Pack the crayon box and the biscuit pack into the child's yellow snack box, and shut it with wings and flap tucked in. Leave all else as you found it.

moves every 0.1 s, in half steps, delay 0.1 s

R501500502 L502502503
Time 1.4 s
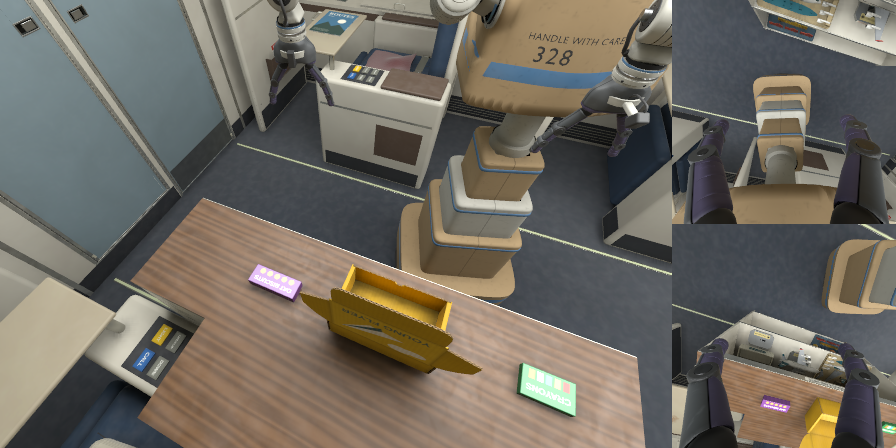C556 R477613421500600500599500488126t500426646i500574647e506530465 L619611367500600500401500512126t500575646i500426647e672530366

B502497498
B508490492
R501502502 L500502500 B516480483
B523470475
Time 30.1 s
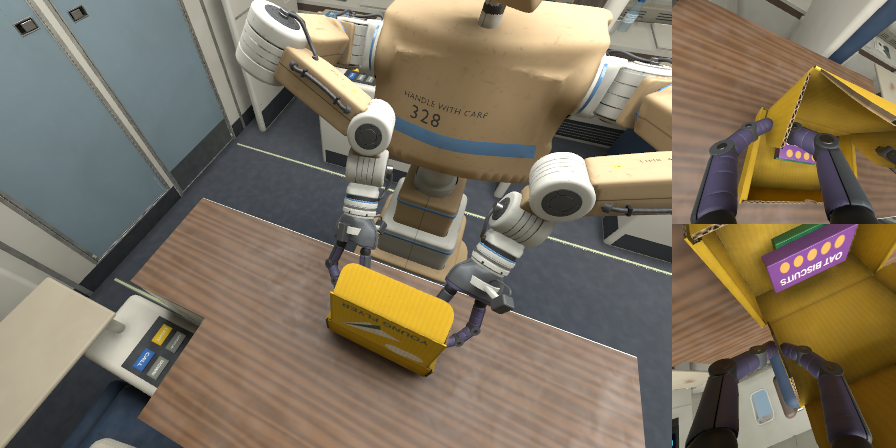C556 R500637304482568429572459443000t500486644i500502642e473559375 L539638283451568445413459527000t500497643i500480645e620567306

R502520516489484511500i500488494 L499518518484512502500
R505522516487482513500 L504518518482514504500
R505524516488482514500e495516497 L505520516481516502500
R506526518487484513500e499518493 L506524518481516505500
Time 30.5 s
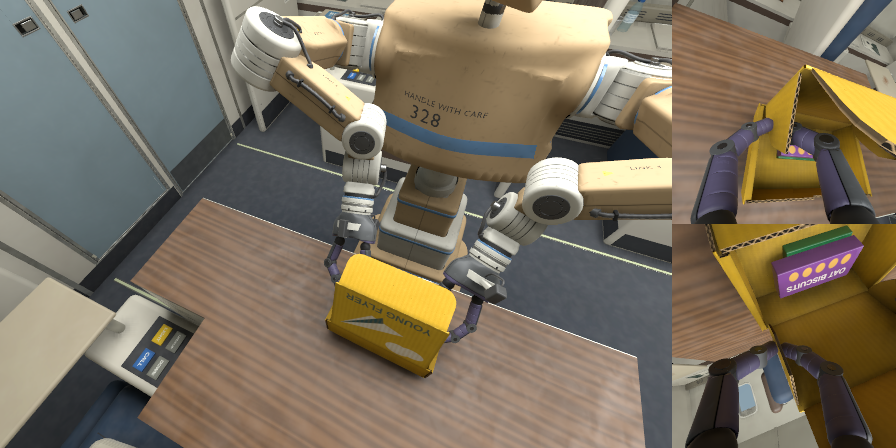C556 R501640307486560421581462456000t500486644i500502642e472562374 L539640286445561442416462540000t500497643i500481645e621571305

R508528517486486511500 L508526517482514506500
R505530516487488510500 L508526517484514505500
R501526514489490509500 L510522513488510504500
L508512507492504503500
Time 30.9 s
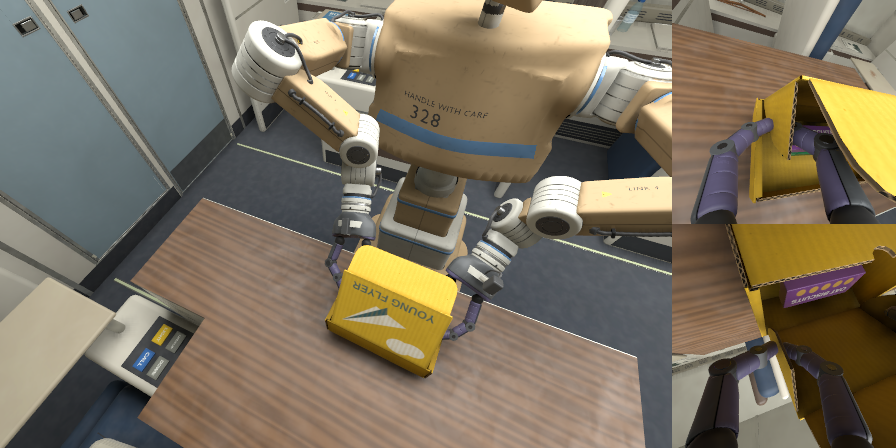C556 R502645310489552415588465467000t500486644i500502643e471567373 L541645289438551441422465552000t500497643i500481645e626577303

R501508504 Lt500491495
Rt500507498i500487493 L500502503500502500500
hold
hold
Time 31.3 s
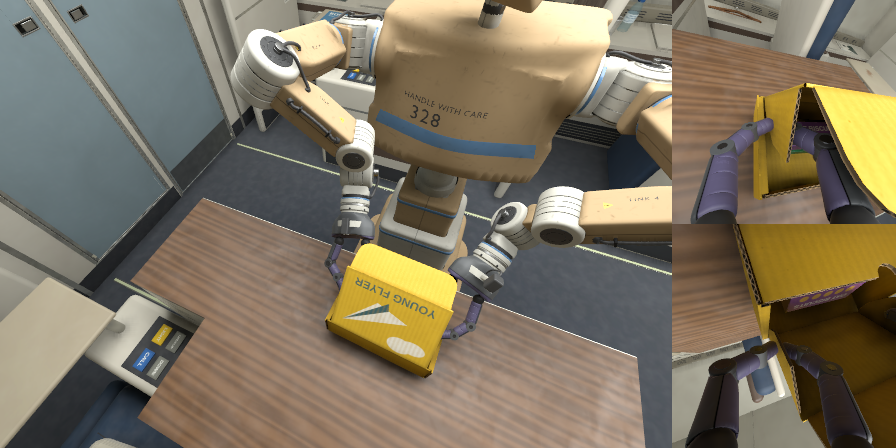C556 R502646311489550414589466469000t500486644i500502643e470568373 L541645290437550441423466554000t500497643i500481645e627578303

R501504502t500505499i500491496
R502504503t500501499i500498499e493510501
Rt500498500i500501500e487516503
R502504506t500496500i500503500
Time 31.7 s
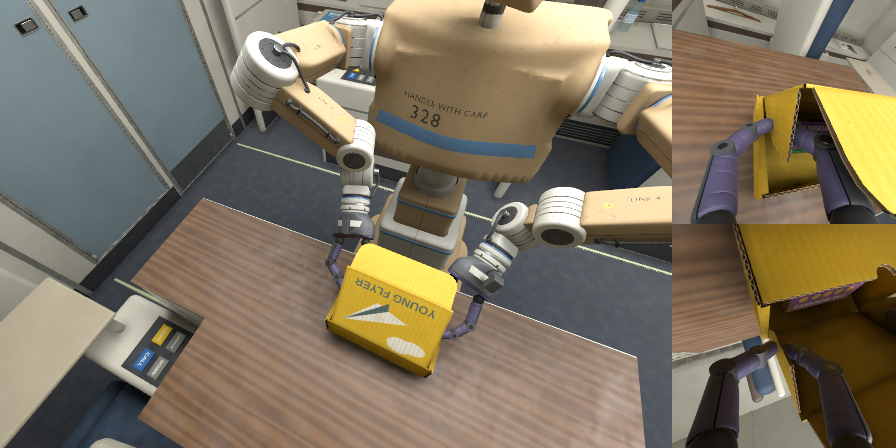C556 R502646311489550414589466469001t500485644i500503643e469570373 L541645290437550441423466554000t500497643i500481645e627578303

R502502506t500493500i500510500e493510501
R503502508500498500500t500482501i500524503e491504505
R505504516500490497500t500480501i500523503
R508506529504482492500t500489501i500518503e434496552
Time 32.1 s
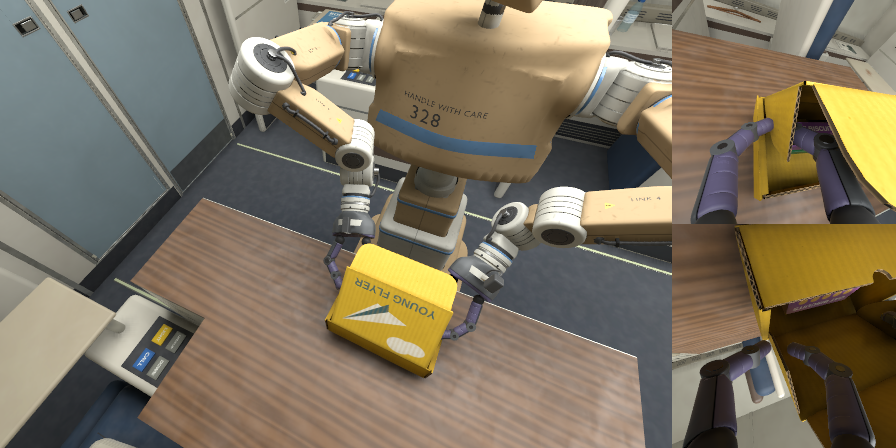C556 R503646313492550414589465472035t500469645i500520645e466570375 L541645289437550441423466554000t500497643i500481645e627577303

R508504539507472487500t500501500e405510580
R509498544509464483500e393526604 Le498496501
R508490542511458481500t500504500i500502500e406536610
R500490546518452481500e419522620
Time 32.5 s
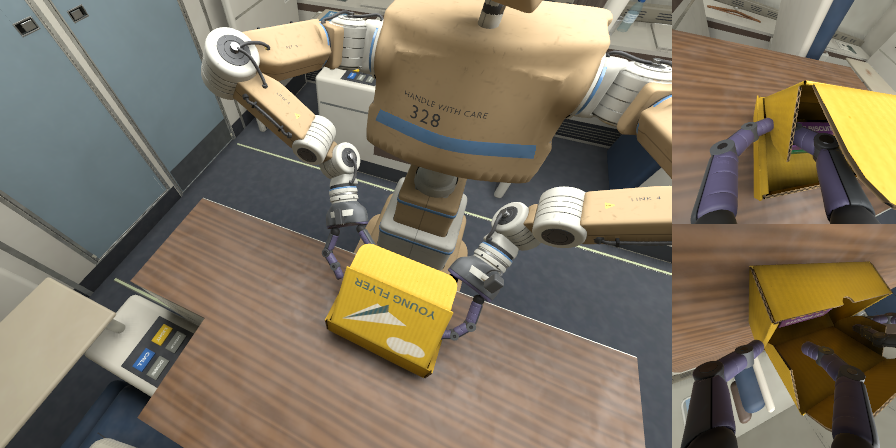C556 R505647321517556419590457489043t500469645i500529647e446575394 L541645290437550441423466554000t500497643i500481645e627577303

R488488550528448481500e442508611
R460482549536454482500e459490601
R434474542539466485500
R442452517525464496500 Lt500490494i500514496
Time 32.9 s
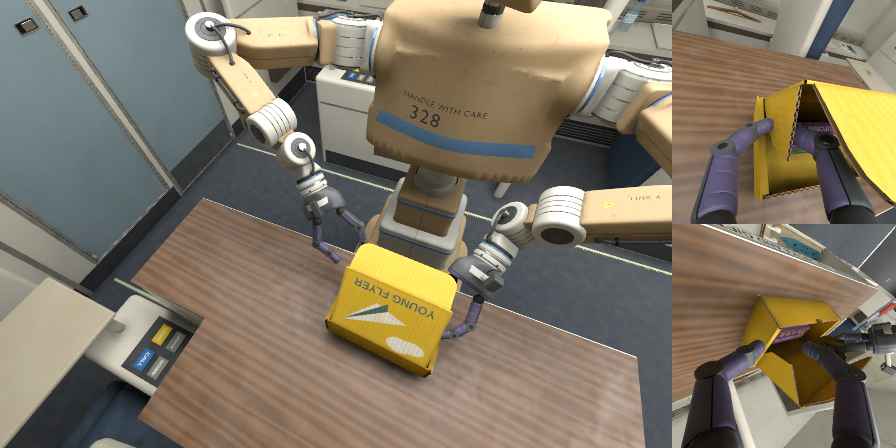C556 R498643331547568444584446506043t500470646i500530646e437573414 L541645290437550441423466554000t500497643i500481645e627577303

R467430488505454509500
R484418470492446516500
R491418466490444516500
R507428464487446515500
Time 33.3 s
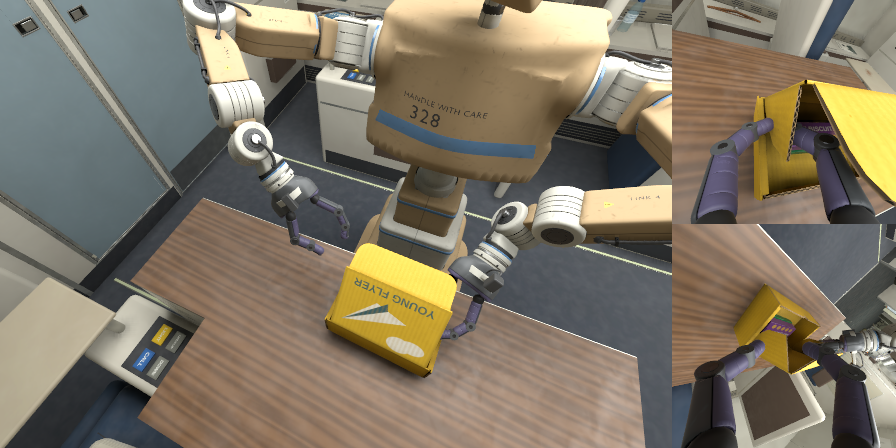C556 R493629328557571460582453533043t500470646i500530646e440566412 L541645290437550441423466554000t500497643i500481645e627577303

R526438459487446515500
R547456456487448515500
R561470452487452515500
R573486453488456514500
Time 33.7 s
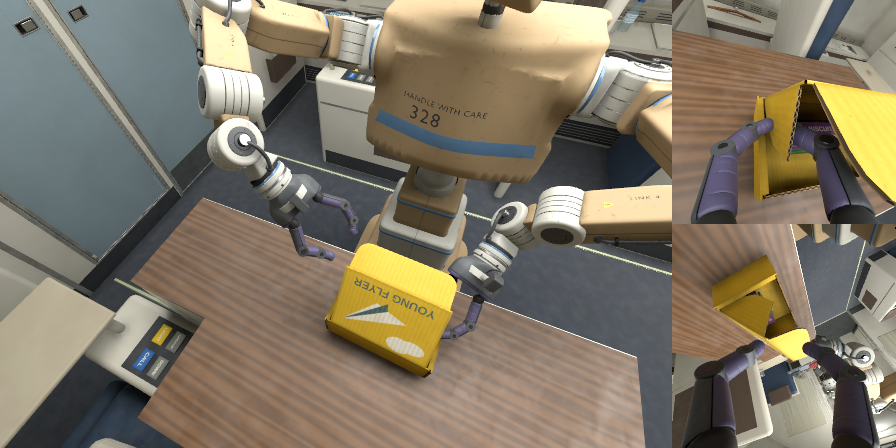C556 R500617319562575477566466567043t500470646i500530646e450557398 L541645290437550441423466554000t500497643i500481645e627577303

R580500453490462513500
R576514458492470509500
R567520463492474506500
R550524473495482504500
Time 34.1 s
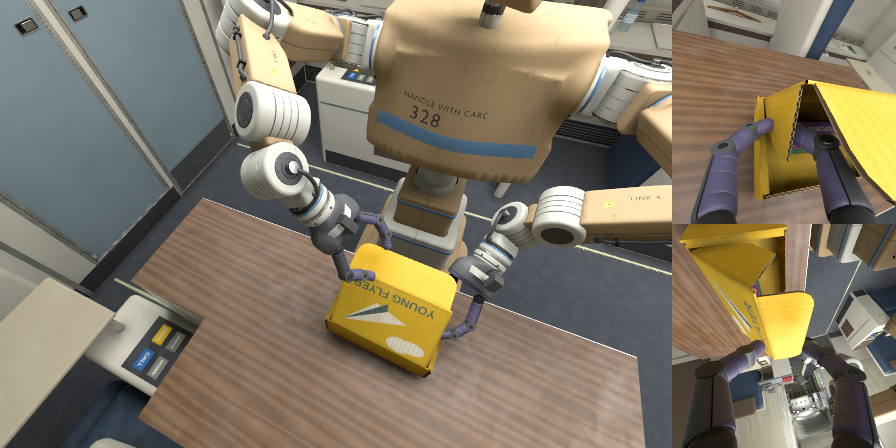C556 R516617310560579489548476584043t500470646i500530646e467554381 L541645290437550441423466554000t500497643i500481645e627577303

R533526484497494502500
R523530490 L500504503
R518530494
R512522496
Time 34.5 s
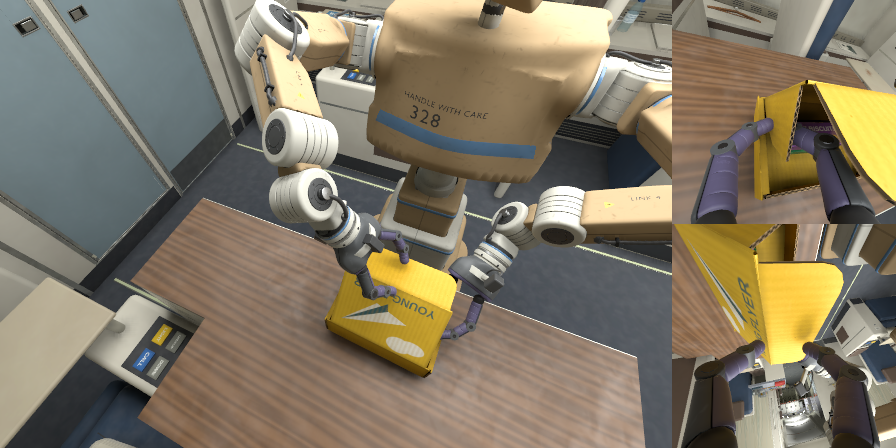C556 R523623306559580491544478587043t500470646i500530646e475558374 L541645290437550441423466554000t500497643i500481645e627577303

hold
hold
hold
R501502504495500504500 L501504504t500493496i500508498
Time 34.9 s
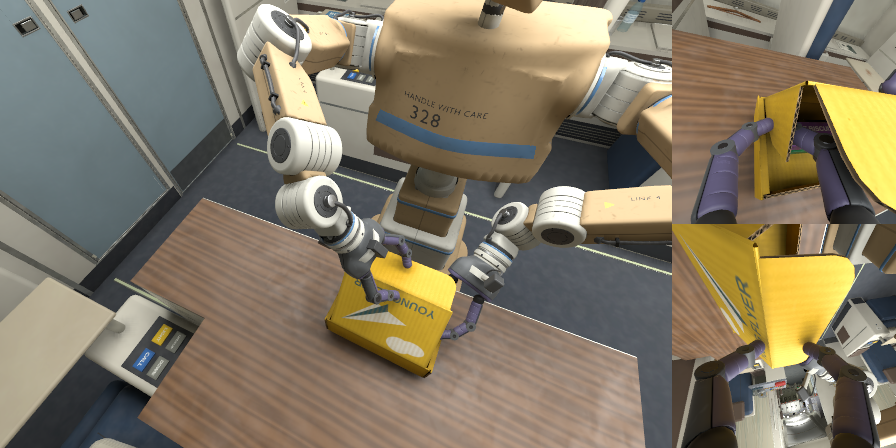C556 R524625305559580490544478587043t500470646i500530646e476560373 L541645290437550441423466554000t500497643i500481645e627577303

R501502507492500506500 Lt500499500i500502500
L502504506t500502500i500498500
Lt500504500i500497500
L502502506t500512500i500492500
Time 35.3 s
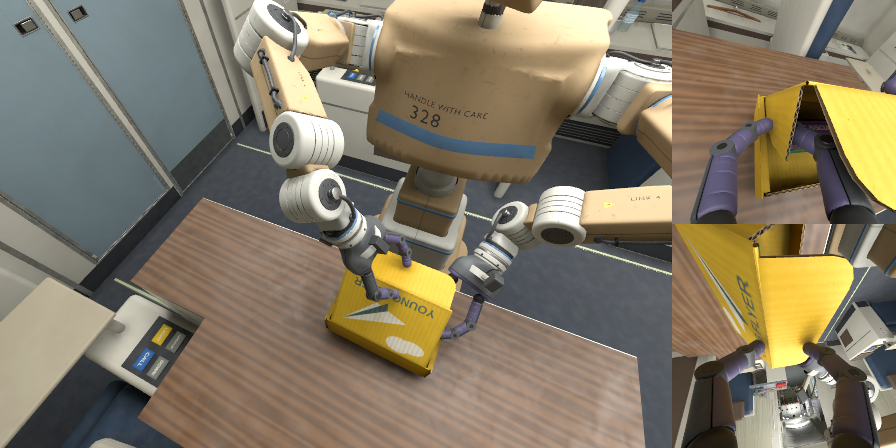C556 R524625306557581488544482588043t500470646i500530646e475558375 L542646290437550441423466554004t500499644i500478646e627577303

L503502508t500524501i500487500
L510504515504508502500t500521502i500486500
L521504524510520503500t500514502i500494501e574508498
Ri500500501 L538500536520538502500t500506501i500503501e631526502
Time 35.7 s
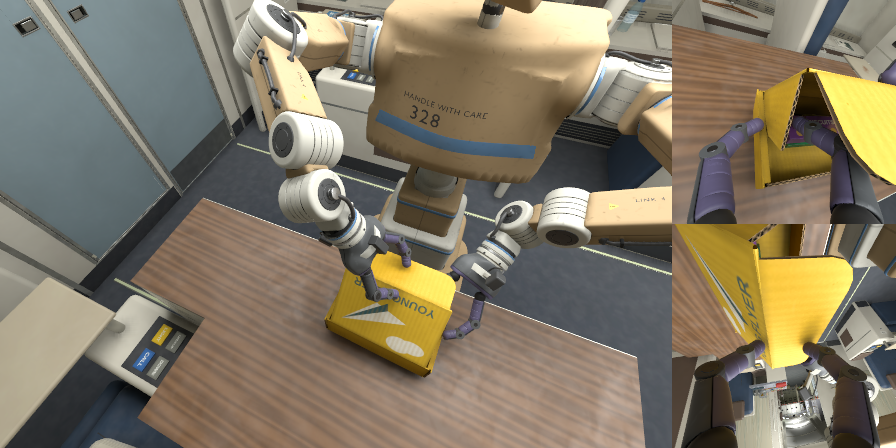C556 R524625306557581488544482588043t500470646i500530646e475558374 L543646292434551445425464556038t500521645i500466646e629578303

R502502503498500501500 L550498545528554501500i500509500e654520519
L557492537535560496500i500510500e627492530
R500502503 L563486522539558488500e592464532
L571480493538544480500
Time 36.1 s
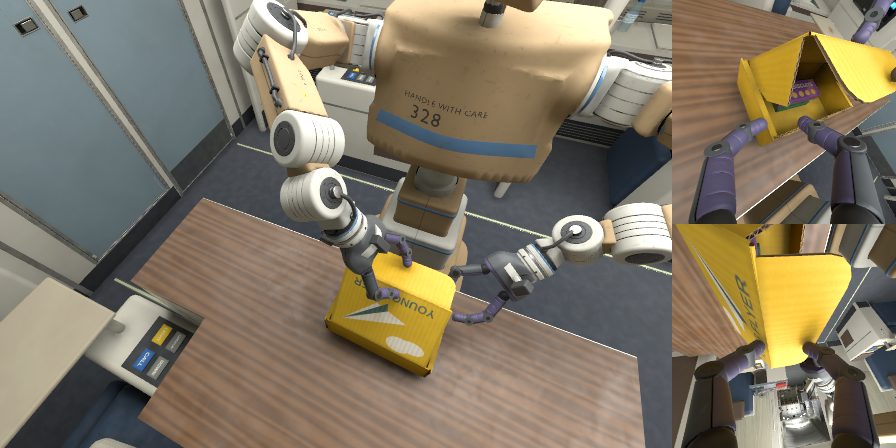C556 R524625306557581487545483588043t500470646i500530647e474558375 L553645301422560483448452571034t500524646i500474647e656580306

L572476466534530476500i500501500
L546474439524510476500
Ri500500499 L514478420513492477500
Rt500500501 L485484416506484478500
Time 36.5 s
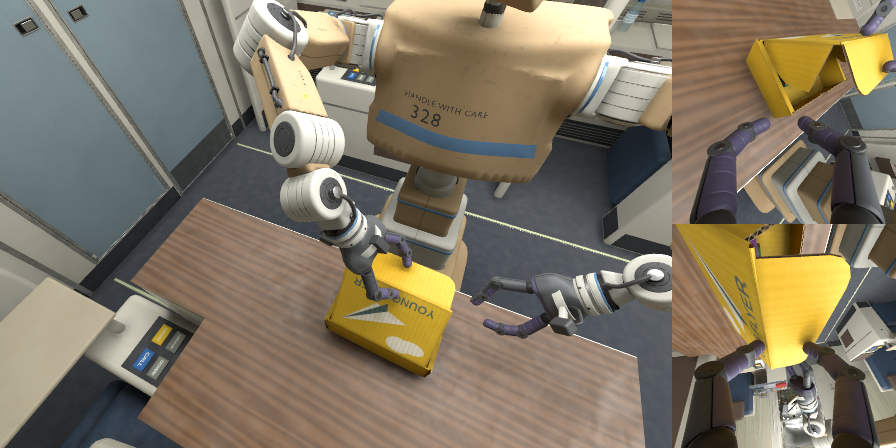C556 R524625306557581487545483588044t500469646i500530647e474558375 L565641290433574508449446567032t500524646i500476647e660570309

L468488421502482480500
L456490425501482482500
L454490429501484482500
L470494455
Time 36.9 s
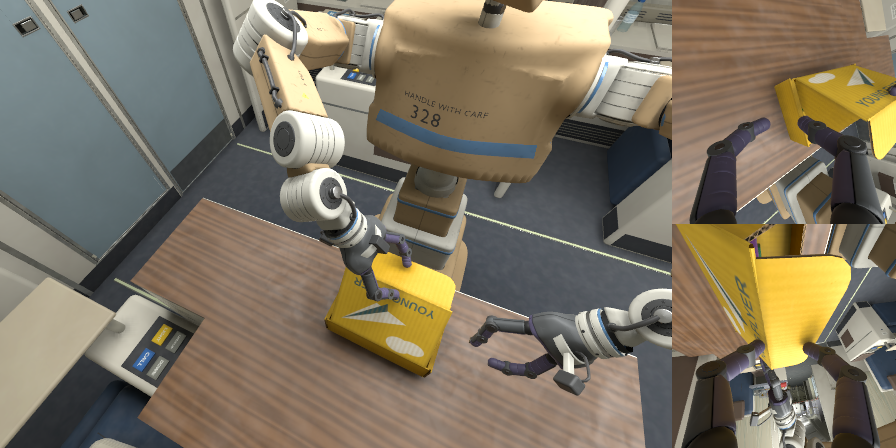C556 R524625306557581487545483588044t500469646i500530646e474558375 L557638273443582503434452558032t500524646i500476647e641566305

L489498486499496496500
hold
hold
hold
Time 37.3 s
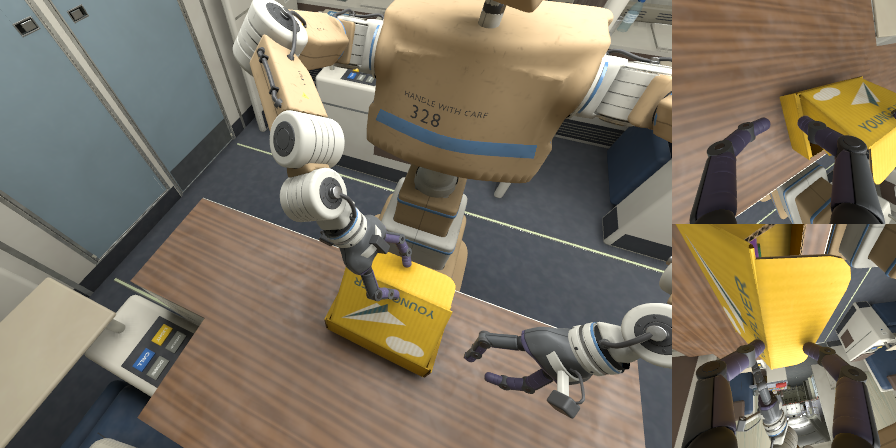C556 R524625306557581487545483588044t500469647i500530646e474558375 L556638271445583502432454557032t500524646i500476647e638565305

hold
R501504502t500501499
hold
hold
hold
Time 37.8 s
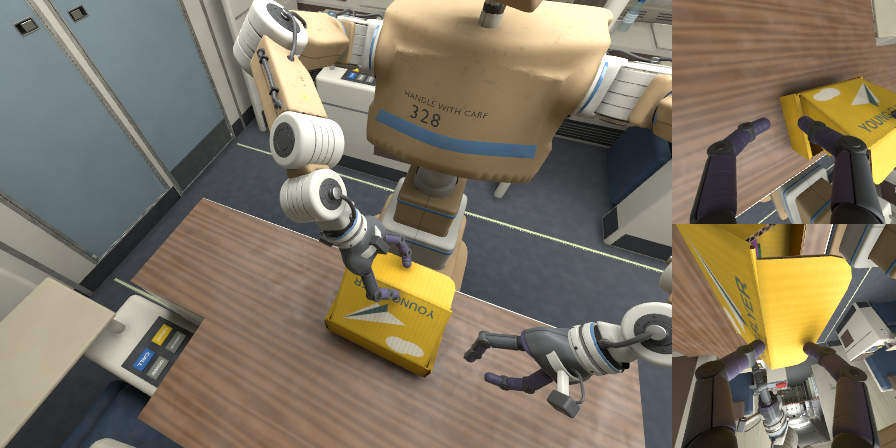C556 R524625305557581487545483588044t500470646i500530646e474558375 L556638271444583502432454557032t500524646i500476647e638565305

R498502501500502500500i500499501 L460516488501496494500
R498500501 L420530476500490490500
R496500501 L399536478501490489500
L403536487500490490500
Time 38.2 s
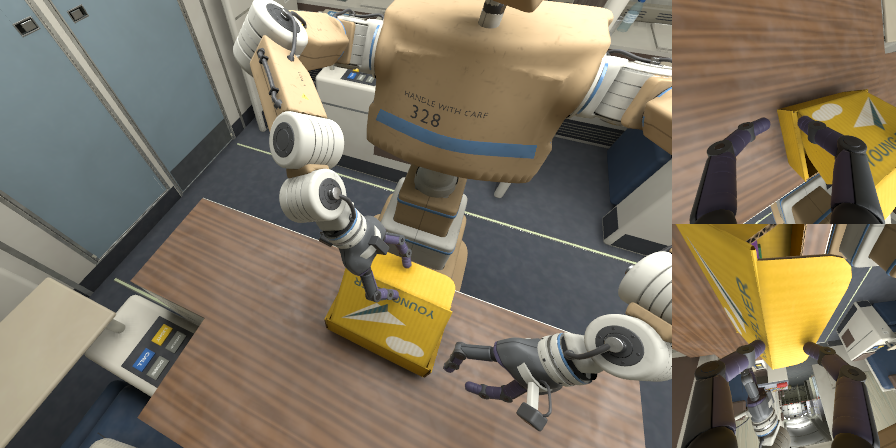C556 R524625305557581487545482587044t500470646i500531647e474558375 L542643266449586500427457554032t500524646i500476647e619569305

L409538510
Ri500499499 L415540531499496498500
L419540543
Ri500499499 L428538544
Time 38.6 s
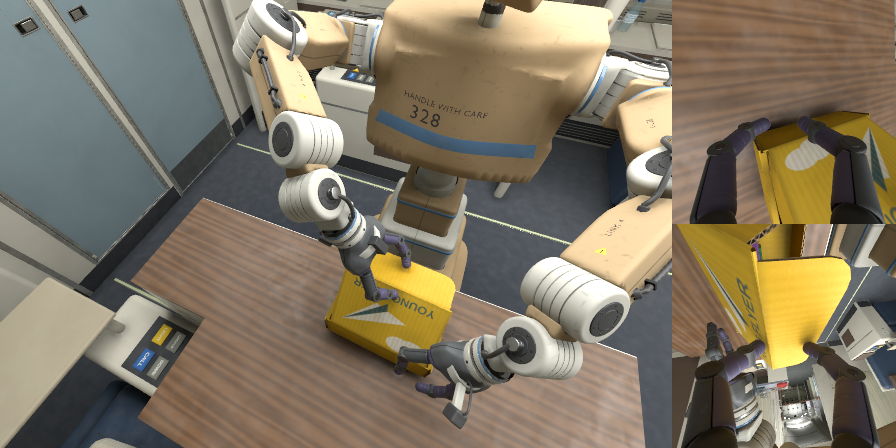C556 R524625305557581487545483587043t500470646i500530647e474558375 L524651271452588499424459551032t500524646i500476647e600577311

L444532542
R501502502496500501500 L463524537
R501508502486500508500e496484511 L482518535
R502514503477500516500 L489516531
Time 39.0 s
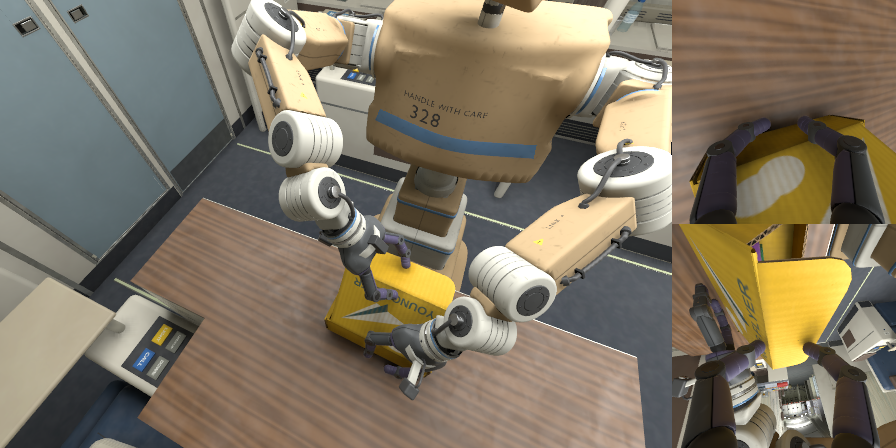C556 R524625305555582483546487588043t500470646i500530646e474556376 L515656279452588499424459551032t500524646i500476647e593581314

R501518502475500517500 L496508518
R500518497479500512500
R498522494485500510500 L501502504
R498524494492500506500
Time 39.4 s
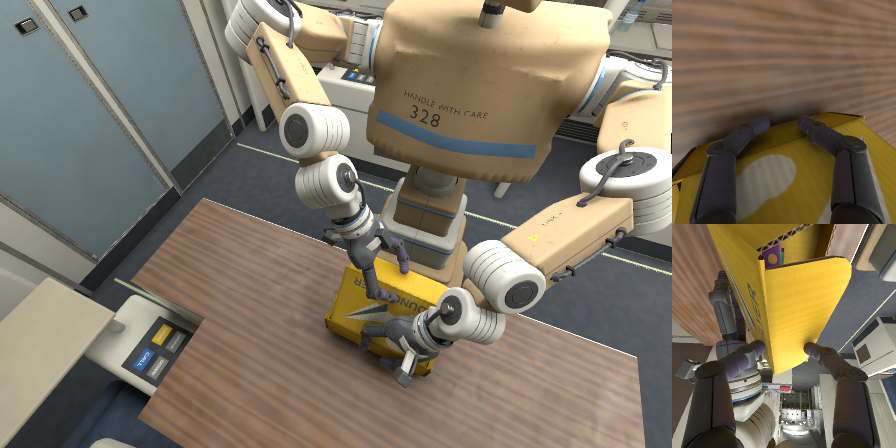C556 R523628304548583471546504589044t500470646i500531646e472554378 L514657281452588498424459551032t500524646i500475647e594581314

R498526497i500497500 Li500501500
R499528498494500502500i500498500
R503534508483500508500t500504499i500494499 L501502504500500500500
R509542518471500515500t500505499i500492499e477510510
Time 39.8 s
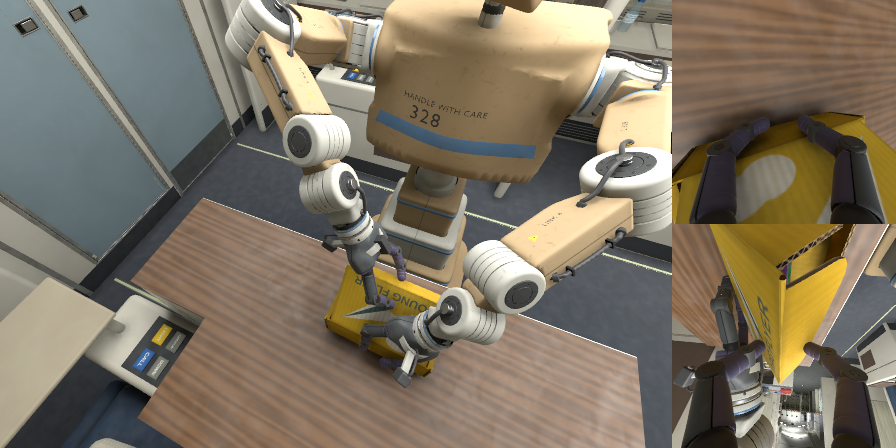C556 R523634304544583465545513588044t500470645i500531646e471556378 L514657281452588498425459551032t500524646i500475647e594581314

R513548526459500519500e470518511
R512552529452500520500i500491499e468536505
R511544524457498516500e476538499 Li500502500
R508534519467498513500i500492499e483536495
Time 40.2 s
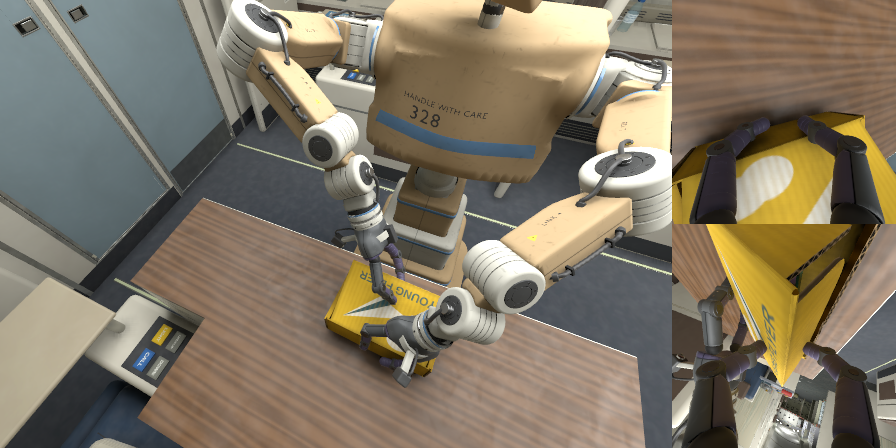C556 R525643308535573441541545579041t500472645i500529646e465561379 L514657281452588498425459552032t500524646i500476647e593581314

R504520512481498508500t500502500i500495499e492522496
Rt500502500i500497499
Rt500502500i500499500
R500504500500500500500t500501500
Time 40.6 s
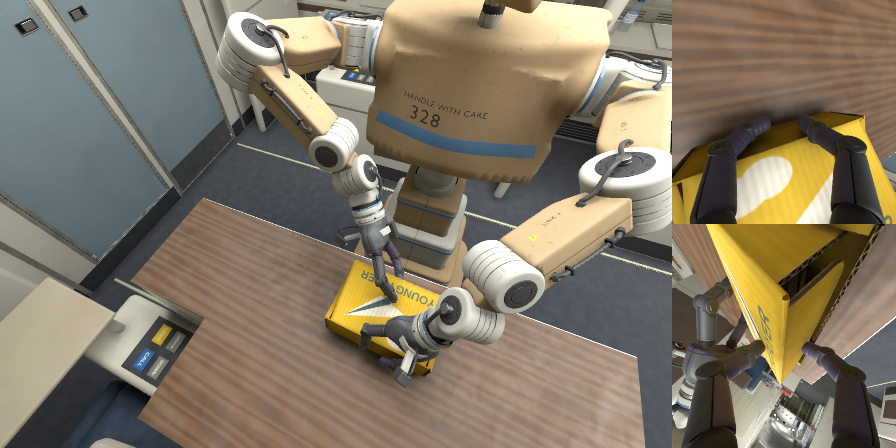C556 R526645309533569435539553576042t500470646i500529646e464564379 L514657281452588499425459552031t500524646i500476647e593581314

Ri500499500
Ri500499500
R501504502504500499500t500501500i500499500 Lt500501500
R506504508525502490500i500499500
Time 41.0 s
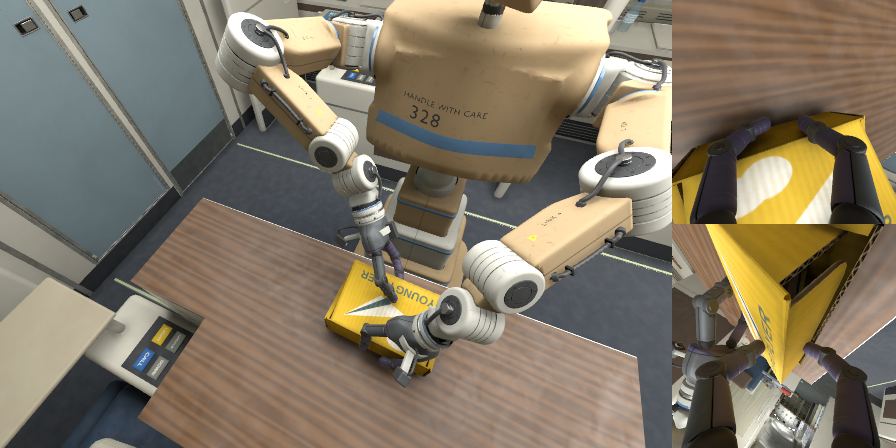C556 R526645309533569436539552576044t500470646i500531646e464564379 L514657281452588498425459552031t500524646i500477647e593581314

R510504513548504483500t500499500i500501500 Li500501500
R510506515552504482500t500498500i500503500 Li500500501
R510512515545502483500t500496500i500505500 Li500499500
R507514512541500481500t500498500 Lt500499500
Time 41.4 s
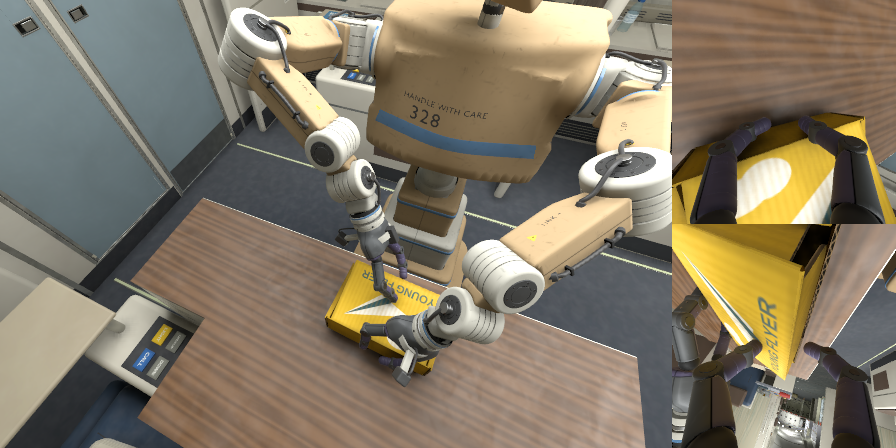C556 R527646312541582459546520587051t500464646i500533646e466563378 L514657281452588499425459551032t500525646i500477647e594581314

R505516506538498480500i500503500
R502516503535500480500
R501514502531500481500
R501510502522500486500
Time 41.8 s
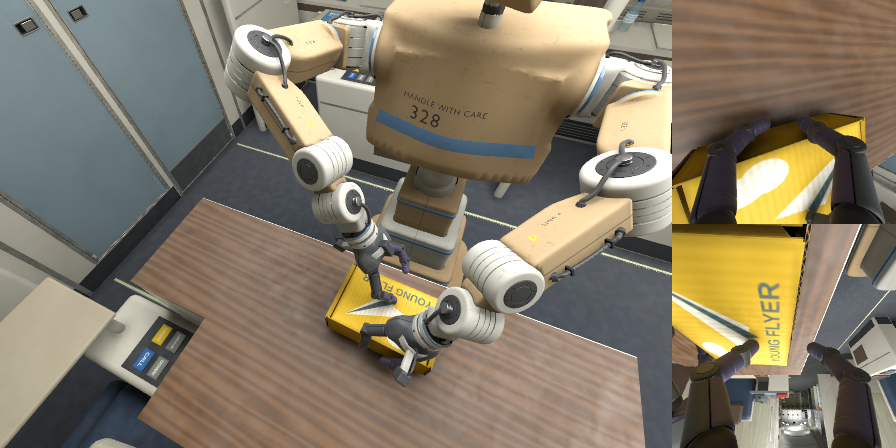C556 R528649313553583480546492588056t500463646i500535646e467568375 L514657281452588498424459551032t500524646i500476647e594581314

R501508502512500493500t500503499
R502506503508500497500
hold
hold
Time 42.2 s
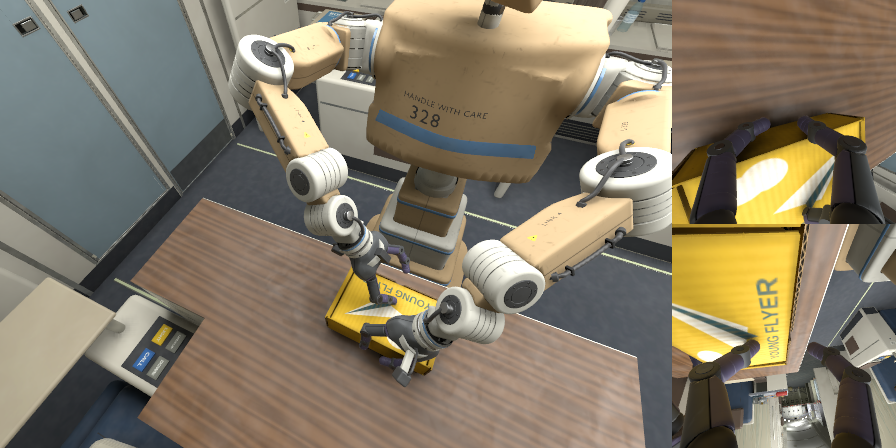C556 R528649313556582484546486588055t500464645i500535646e468570374 L514657281452588498424459551032t500524646i500476647e594581314

R498480507t500496500i500506500 L502474493t500506500i500494500
R493456511t500481501i500518500 L506446485t500518500i500482500
R483442514t500475500i500527500e489460521 L516434482t500529500i500471500
R472446519t500480500e484458528 L529440482t500530500i500466500
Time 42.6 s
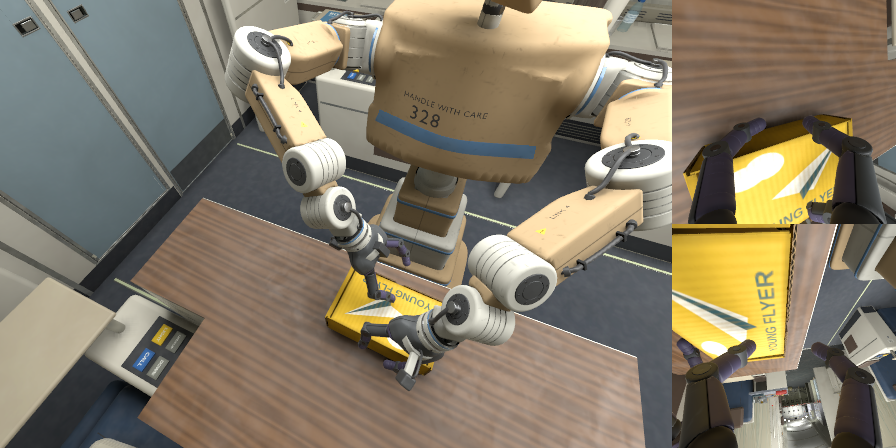C556 R526641314556582485546485587084t500449646i500550647e466565377 L515648278452587498424459551062t500540646i500462647e595575314

R458454528t500488500 L551448480t500522500
R446460535 L575452476t500513500
R438466541 L588456476
R437468542500498500500 L588458476
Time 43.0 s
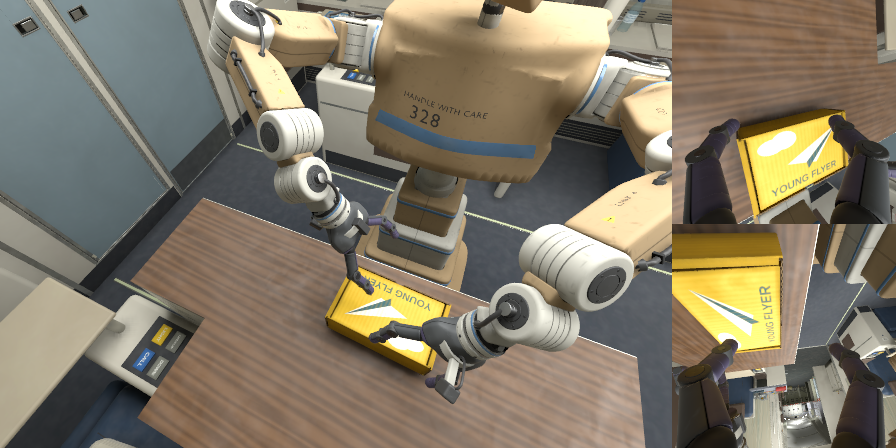C556 R517633320556582485546485587109t500437646i500562647e461559383 L527639274451587498424459551108t500562646i500438647e604568311

R437468542 L587458478
R438466541 L587458478
R437466542 L587458478
R441470538 L581462480
